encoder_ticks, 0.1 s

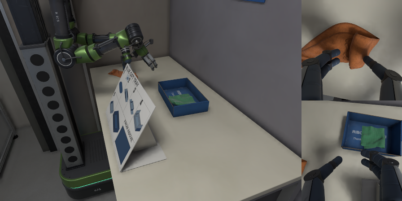R joints 15 -12 123 44 -99 66, 463 -224 201, 50 0 -87, 16 -98 9, 42, tips 0 -30 145, 12 29 147, -12 29 146. L joints -18 -12 102 33 -76 111, 376 72 50, -1 7 -100, 13 -99 -8, 53, tips 0 35 145, 12 -34 147, -12 -35 147. Torso joints 747. Base. Camera 156 -1223 625, 24 81 -53, 95 -30 -4
2214,1909,3450,2547,924,2802,42,0,-30,145,12,29,147,-12,29,146,1839,1915,3208,2422,1188,3316,53,0,35,145,12,-34,147,-12,-35,147,747,0,0,2048

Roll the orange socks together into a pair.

2214,1909,3449,2547,924,2802,43,0,-31,146,12,29,147,-12,30,147,1766,1946,3216,2319,1152,3417,53,0,35,145,12,-35,147,-12,-34,147,747,0,0,2048
